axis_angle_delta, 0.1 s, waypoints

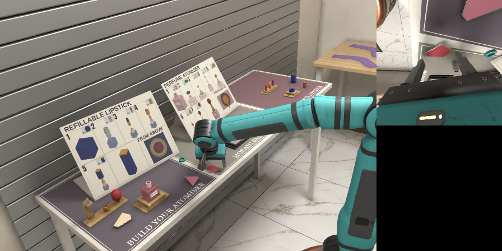R 574 -37 908, 14 -45 -88, 95 30 0, 75. Camera 41 966 1701, 47 -75 -47, -87 -48 -10

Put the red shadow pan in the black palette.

position: 0.0 0.0 -0.8; rotation: -0.01 0.06 1.00 0.3
